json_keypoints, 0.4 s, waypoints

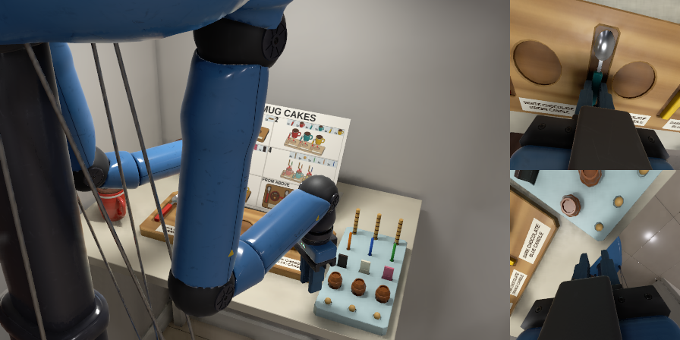R 321 -236 88, 2 -1 -100, -50 -87 0, 22. L 424 103 35, 0 0 -100, 22 -97 0, 13. Base. Camera -432 -582 843, 72 47 -51, 56 -83 3
{"right": {"points": [318.8, -234.9, 207.5, 331.9, -217.8, 87.6, 310.9, -254.4, 87.5]}, "left": {"points": [424.3, 103.3, 154.9, 427.8, 86.9, 34.9, 420.5, 119.2, 34.8]}, "base": [0.0, 0.0, 0.000]}

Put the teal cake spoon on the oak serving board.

{"right": {"points": [319.8, -234.5, 207.7, 332.9, -217.7, 87.7, 311.8, -254.2, 87.7]}, "left": {"points": [424.3, 103.3, 154.9, 432.7, 65.6, 35.0, 415.6, 140.4, 34.8]}, "base": [0.1, 0.3, -0.001]}
